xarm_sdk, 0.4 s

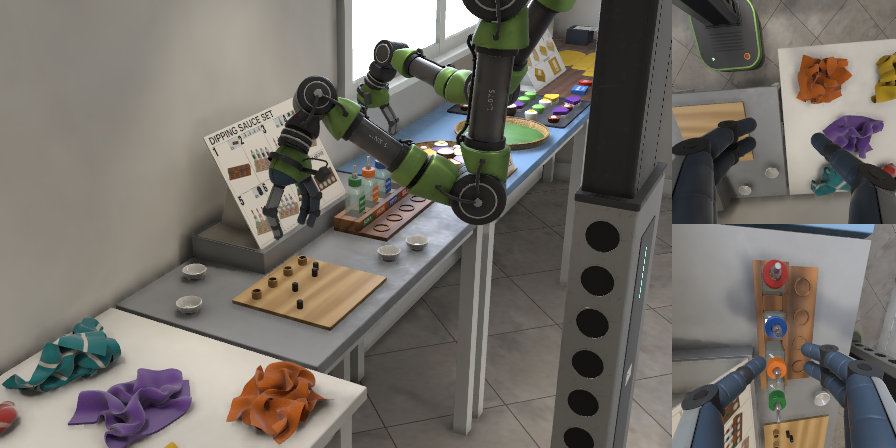R 619 -400 217, -15 -1 -99, -98 -10 15, 39, tips 0 -28 145, 12 27 147, -12 29 147. L 388 398 313, 0 0 -100, 17 99 0, 59, tips 0 38 145, 12 -38 146, -12 -38 146. Base. Camera -435 1652 968, 46 -79 -40, -87 -50 -1
right.set_servo_cartesian([619.5, -400.5, 217.2, 171.4, 0.2, -84.1])
right.set_gripper_position(260)
right.move_thumb(0.0, -28.1, 145.4)
right.move_index(11.5, 26.7, 146.5)
right.move_middle(-11.5, 28.5, 147.3)
left.set_servo_cartesian([388.0, 398.0, 312.7, 179.9, -0.2, 170.3])
left.set_gripper_position(397)
left.move_thumb(0.0, 38.4, 145.5)
left.move_index(11.5, -37.7, 146.5)
left.move_middle(-11.5, -37.7, 146.5)
base.move(0.0, 0.0, 0.0)

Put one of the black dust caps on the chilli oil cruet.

right.set_servo_cartesian([606.4, -267.9, 216.8, 172.8, 0.5, -70.4])
right.set_gripper_position(268)
right.move_thumb(0.0, -28.7, 145.5)
right.move_index(11.5, 28.1, 146.3)
right.move_middle(-11.5, 28.5, 146.3)
left.set_servo_cartesian([387.9, 398.4, 312.7, 179.9, -0.1, 170.3])
left.set_gripper_position(400)
left.move_thumb(0.0, 38.4, 145.2)
left.move_index(11.5, -38.0, 146.6)
left.move_middle(-11.5, -38.0, 146.6)
